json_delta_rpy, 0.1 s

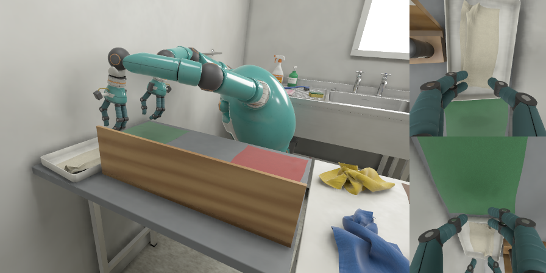R 548 215 115, 30 2 -95, -69 70 -20, 36, tips 0 -27 145, 12 26 146, -12 26 146. L 680 351 116, 20 -1 -98, 71 -69 15, 35, tips 0 27 146, 12 -26 147, -12 -26 147. Base. Camera 530 1207 425, -21 -90 -38, -98 20 5

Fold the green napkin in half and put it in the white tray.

{"base": {"forward": -21.6, "left": -10.5, "turn_left": -0.5}}
